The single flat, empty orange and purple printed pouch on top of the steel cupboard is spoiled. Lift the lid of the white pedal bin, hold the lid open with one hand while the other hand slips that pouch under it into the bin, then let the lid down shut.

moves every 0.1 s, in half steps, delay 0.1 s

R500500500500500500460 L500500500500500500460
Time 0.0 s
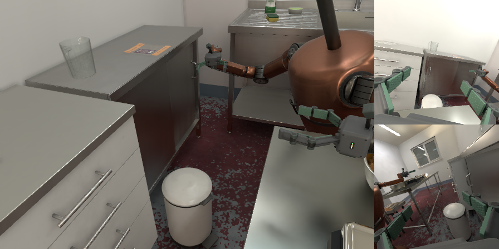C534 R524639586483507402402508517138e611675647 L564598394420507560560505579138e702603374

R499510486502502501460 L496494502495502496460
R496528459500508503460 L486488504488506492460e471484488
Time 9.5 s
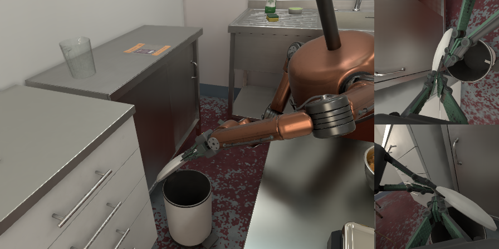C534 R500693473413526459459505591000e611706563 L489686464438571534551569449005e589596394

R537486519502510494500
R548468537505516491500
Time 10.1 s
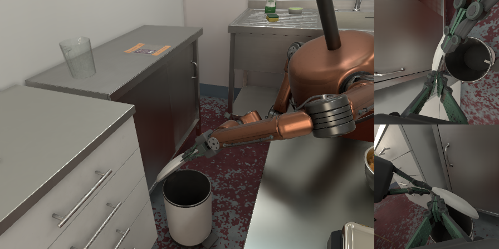C534 R507684483410533471471505596000e615706558 L489687464438571534551569449005e589596394

R456410592505524486500
R447408587503524487500
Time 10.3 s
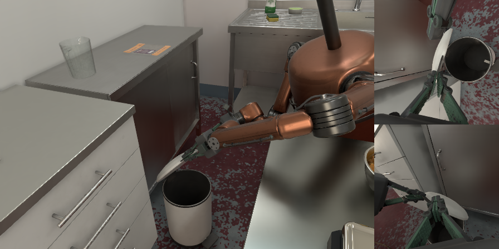C534 R504677490410537478478504597000e611704555 L489687464438571534551569449005e589596395

R443408586503524487500
R441404582502522489500
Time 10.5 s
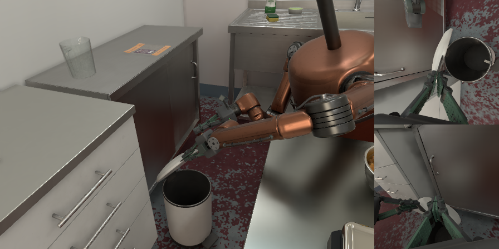C534 R500669497410541484484504599000e604701551 L489687464438571534551569449005e589596395

R444402579501522490500
R445398574499522492500e410434460
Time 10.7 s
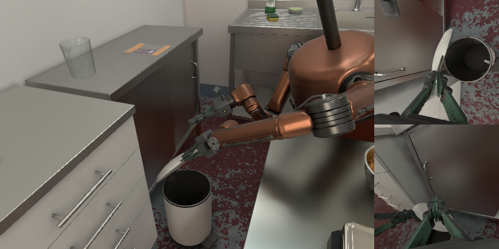C534 R495661504411544490491504599000e596696549 L489687464438571534551569449005e589596395

R447394573501524493500e410428463
R451390568500524494500e410422466
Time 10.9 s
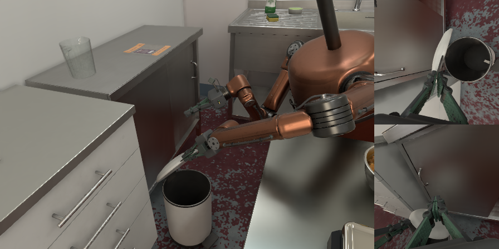C534 R490653510411546495497504600000e589690545 L489687464438571534551569449005e589596395

R452388567498524496500e409416473
R454384561498524499500e412412479
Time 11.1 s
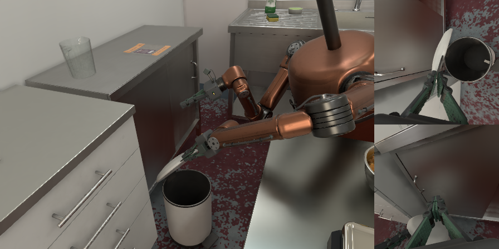C534 R486644516412548501504504600000e581684543 L489687464438571534551569449005e589596395

R455382557498524499500e417406483
R459378552499524502500e420402485
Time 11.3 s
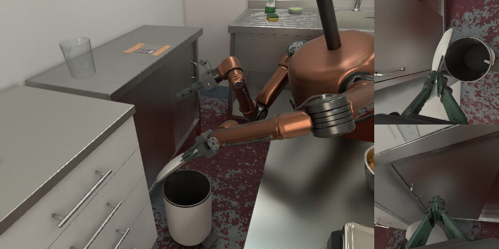C534 R482635521413549507510505599000e574676541 L489687464438571534551569449005e589596395

R461376551499524502500e426398488
R462376552497524503500
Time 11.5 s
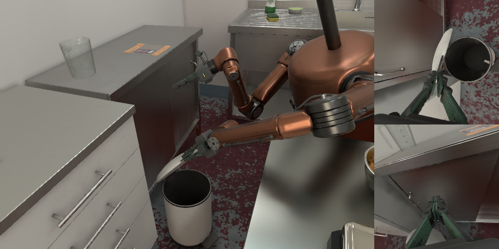C534 R478625525414549512517505598000e568668540 L489687464438571534551569449005e589596395

R462376552497524503500
R461380559497524500500
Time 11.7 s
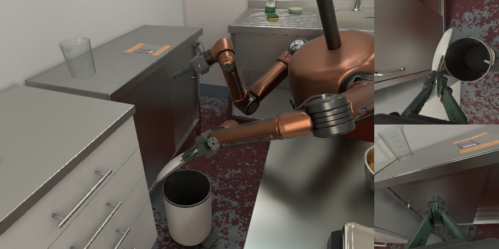C534 R475615529414549518524506597000e562659540 L489687464438571534551569449005e589596395

R460388566498524496500
R458398581498526493500
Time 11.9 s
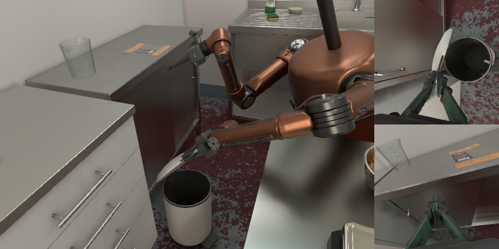C534 R472605534416549524530506595000e557649540 L489687464438571534551569449005e589596395

R456408592498526487500
R455422602496524483500
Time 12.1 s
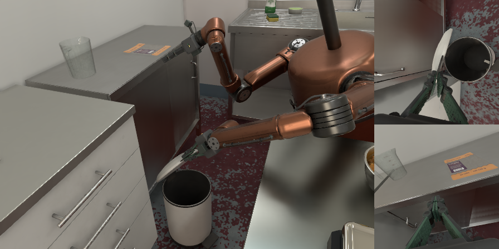C534 R468597541419551530538506592000e552639542 L489687464438571534552569449005e589596395

R455434609493522481500
R454450616491522476500e468384539
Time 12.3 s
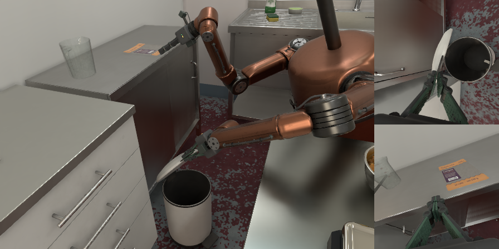C534 R464591549425556535544505589000e549629545 L489687464438571534552569449005e589596395

R455462620490520475500
R459474616490518475500
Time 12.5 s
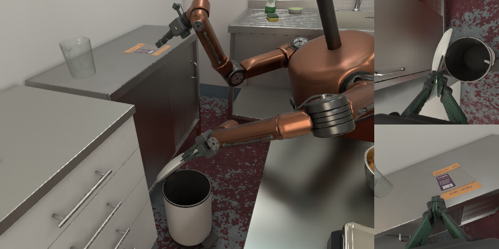C534 R460587559431562538550504586000e546619549 L489687464438571534552569449005e589596395

R464484607490516475500
R469492595492512479500
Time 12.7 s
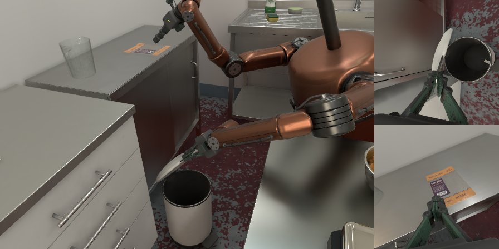C534 R457585568438568539555502583000e545610553 L489687464438571534552569449005e589596395

R474496578492510482500
R483498552
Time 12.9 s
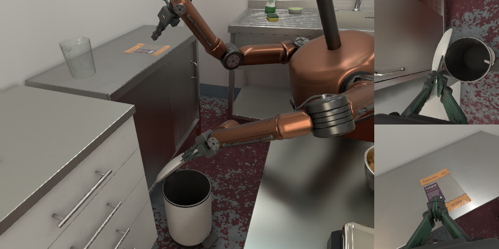C534 R454584576444573540558500581000e544603557 L489687464438571534552569449005e589596395

hold
hold
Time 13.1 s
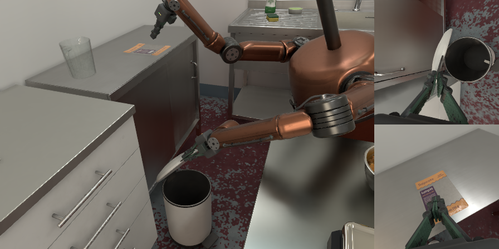C534 R452584581448576539560500580000e545600558 L489687464438571534552569450005e589596395

hold
hold
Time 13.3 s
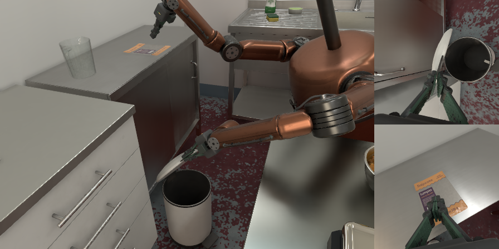C534 R452584581448576539560500580000e544600558 L489687464438571534552569450005e589596395

hold
hold
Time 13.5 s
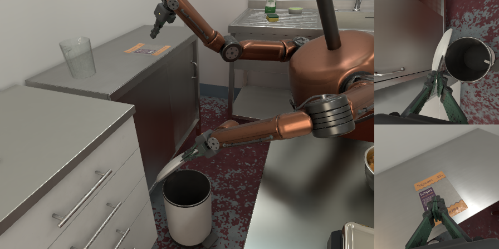C534 R452584581447575539560500580000e544600558 L489687464438571534552569450005e589596395

hold
R503496500
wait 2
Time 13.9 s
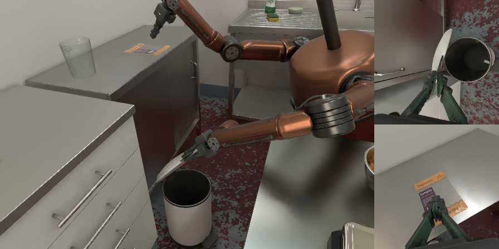C534 R452584581447575539560500580000e544600558 L489687464438571534552569450005e589596395

hold
hold
R493510508498500499540
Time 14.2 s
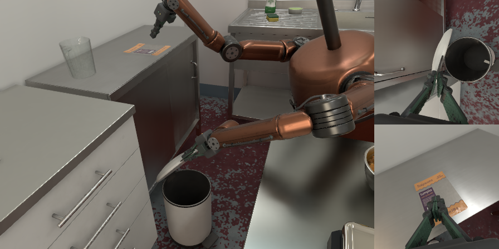C534 R452584581447575539560500580000e544600558 L489687464438571534552569450005e589596395

R485524514497500497540
R477540523495502496540
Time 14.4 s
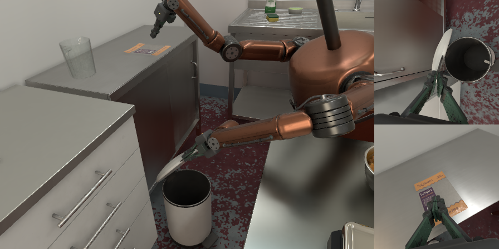C534 R452585581448576539560500580001e544600559 L489687464438571534552569450005e589596395

R476548524495502493540
R477550523497502495540
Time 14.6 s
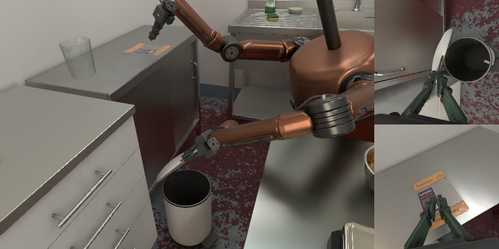C534 R450588583449577538560500580017e544601560 L489687464438571534552569450005e589596394

R481548518497500497540
R485544514498500499539
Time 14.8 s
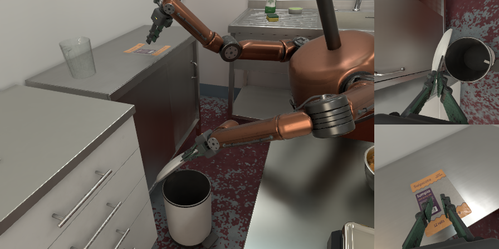C534 R448592585451578538561500579035e544602561 L489687464438571534552569450005e589596394

R491540511498500499500
R496530505
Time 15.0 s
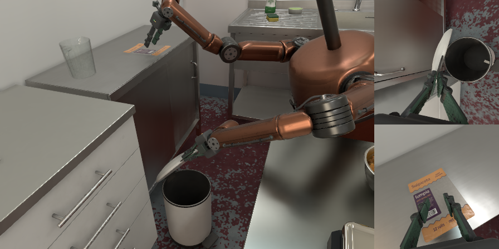C534 R446596586451579537561500580053e543604562 L489687464438571534552569450005e589596394

R499522502
R500514500
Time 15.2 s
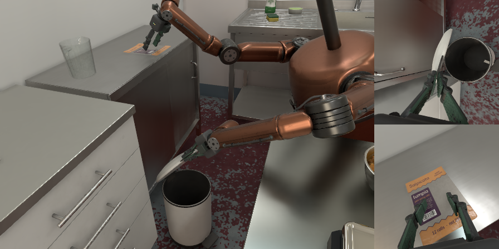C534 R446599587451579537561500579070e543606562 L489687464438571534552569450005e589596394

hold
hold
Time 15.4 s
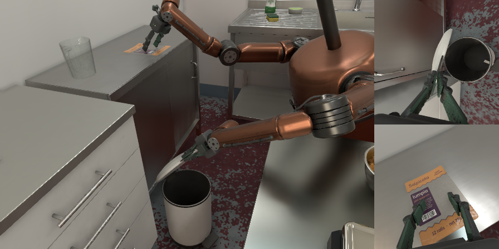C534 R446599587451579537561500579069e543607562 L489687464438571534552569450005e589596395

hold
R500508500500500497490
R500508500500500497490
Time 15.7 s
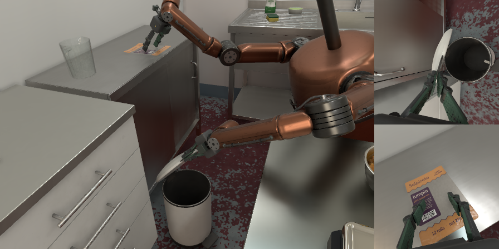C534 R446599587451579537561500579070e543607562 L489687464438571534552569450005e589596395

R502508501498500499490
R502510501498500499490
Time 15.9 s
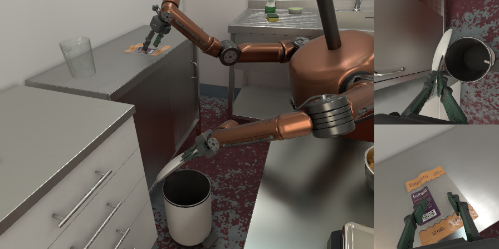C534 R446599586451579537561500579060e543607562 L489687464438571534552569450005e589596395

R500510503500500497490
R499510502500500497490
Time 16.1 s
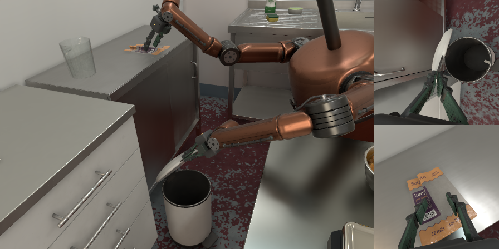C534 R446599587451579537561500579055e543607562 L489687464438571534552569450005e589596395

R499510502500500497490
R499512502498500499490
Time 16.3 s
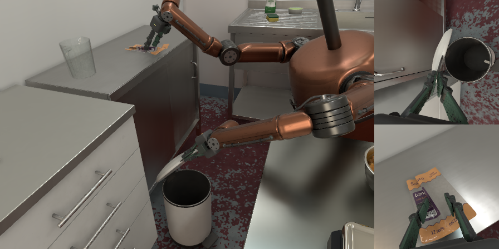C534 R446599587451579537561500579047e543606562 L489687464438571534552569450005e589596395

R500512500500500497490
R500512500500500497490
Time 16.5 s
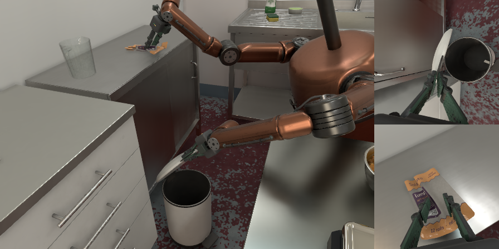C534 R446599587451579537561500579038e543606562 L489687464438571534552569450005e589596395

R500512500500500497490
R500512500498500499490
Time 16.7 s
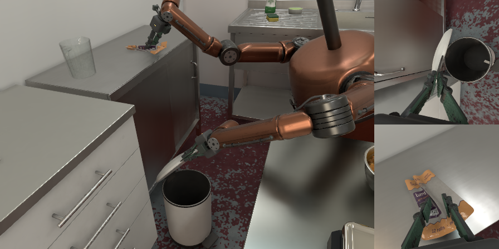C534 R446599587451579538561500579028e543606562 L489687464438571534552569450005e589596395

R499512502498500499490
R500510500498500499490
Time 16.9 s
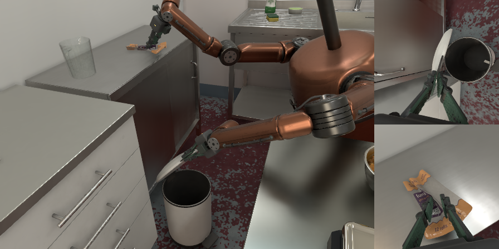C534 R446599587451578537561500579022e543607562 L489687464438571534552569450005e589596395

R500510500500500497490
R500510500500500497491
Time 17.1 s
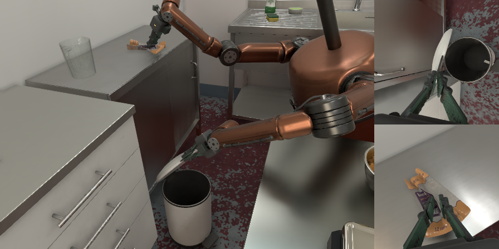C534 R446599587451579537561501579013e543607562 L489687464438571534552569450005e589596395

R500510500500500497493
R500510503498500499495
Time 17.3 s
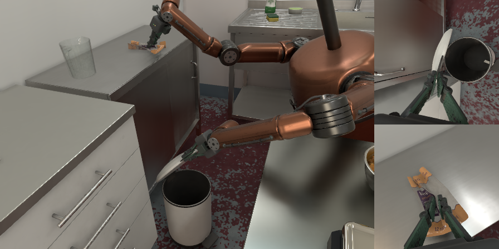C534 R446599586451579538561500579008e543607562 L489687464438571534552569450005e589596395

hold
R502508501
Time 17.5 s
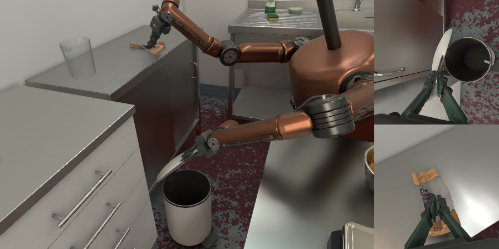C534 R446599587451579537561501579004e543607562 L489687464438571534552569450005e589596395

hold
R500508500
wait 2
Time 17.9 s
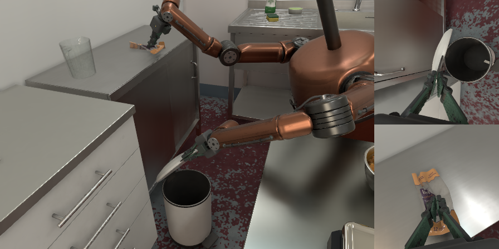C534 R446599587451579537561501579003e543607562 L489687464438571534552569450005e589596395

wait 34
R502504501
R503496500
R505482497500500500500
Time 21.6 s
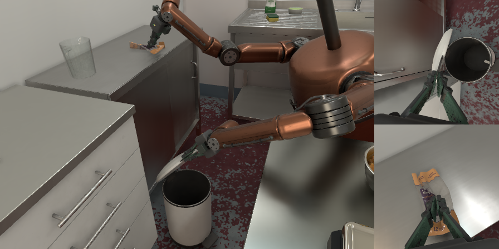C534 R446599587451579537561501579003e543607562 L489687464438571534552569450005e589596394

R511466494500502506500
R519448487499506513500
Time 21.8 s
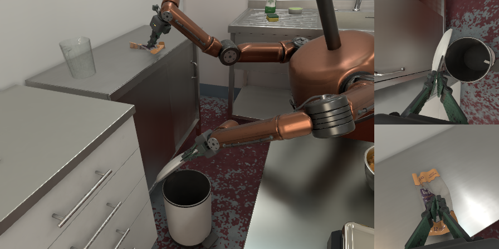C534 R447597586451578537561501579003e543606562 L489687464438571534552569450005e589596394

R531438480498510520500
R538438472497512524500e505526473
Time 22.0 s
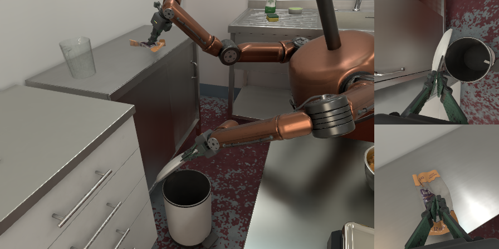C534 R449593585448576538563504578003e543606561 L489687464438571534552569450005e589596394

R542444470497512527500
R535458475499510523500
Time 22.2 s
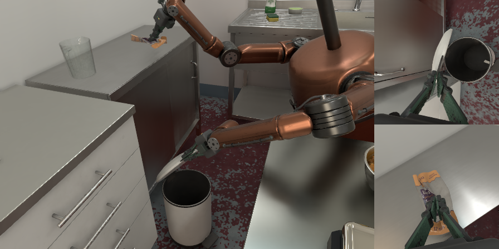C534 R452588582443572539565510576003e544609559 L489687464438571534552569450005e589596394

R523476486
hold
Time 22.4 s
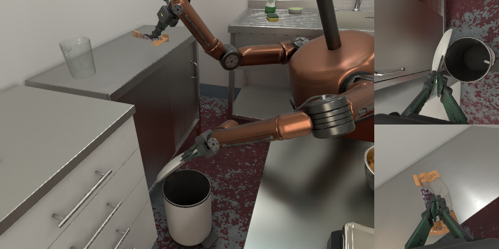C534 R454585580440569541566514574003e544611557 L489687464438571534552569450005e589596394

hold
hold
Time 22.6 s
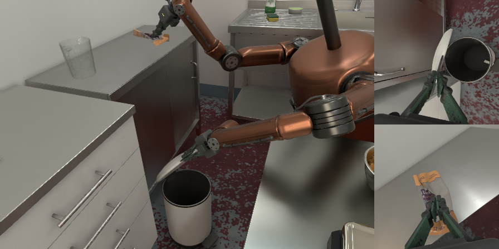C534 R454585580440569541566514574003e544611557 L489687464438571534552569450005e589596394

hold
R517494475499504510500
R532492446500506521500
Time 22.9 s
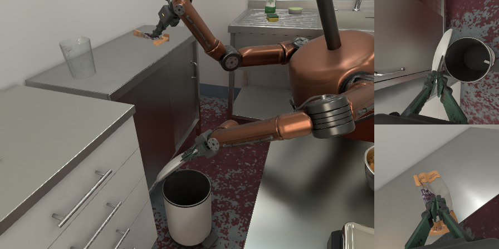C534 R455585580440569541566514574003e544612556 L489687464438571534552569450005e589596394

R550494413498510533500
R560500396495512539500e529590424
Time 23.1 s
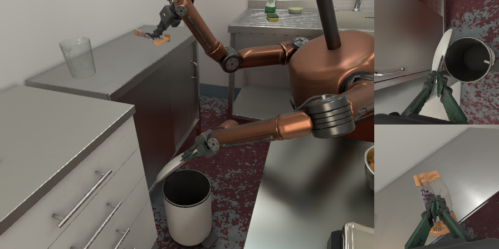C534 R457584575436564542566519572003e545618553 L489687464438571534552569450005e589596394

R568508387490514542500e546594396
R572516382487514542500e561596386
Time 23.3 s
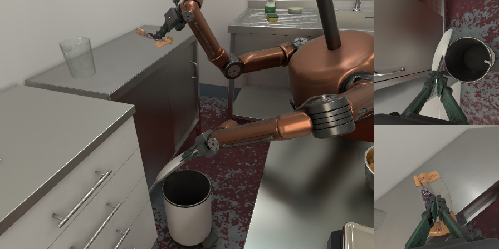C534 R462584567431557543566527570003e548626545 L489687464438571534552569450005e589596394

R573526383481514542500e567598397
R574536389480512541500e570598418
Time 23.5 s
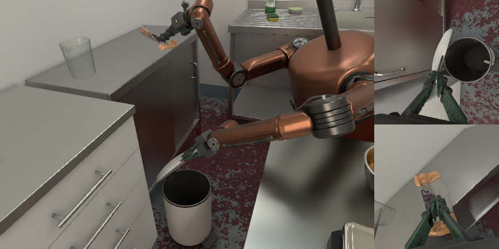C534 R468586557425550544564538566003e553634536 L489687464438571534552569450005e589596394

R574546392474510538500
R574556395470510537500
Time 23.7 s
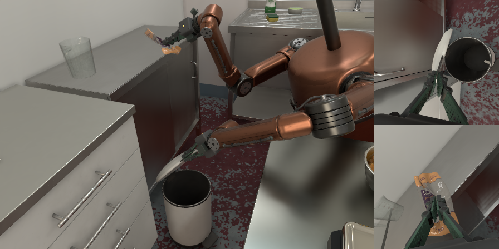C534 R474589547421544543561549562003e559642530 L489687464438571534552569450005e589596394

R573566399467508535500e577598455
R569574403464508532500e579596465
